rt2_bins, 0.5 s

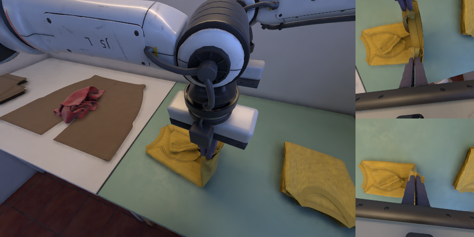R 470 -121 964, -5 -7 -100, -42 -90 9, 4. L 337 -58 964, 16 -14 -98, -42 -90 6, 4. Base. Head 3 45. Camera 151 4 1261, 70 4 -71, 5 -100 0

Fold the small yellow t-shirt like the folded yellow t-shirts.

0 126 123 128 128 128 125 255 127 124 128 128 128 124 244 128 128 132 128 128
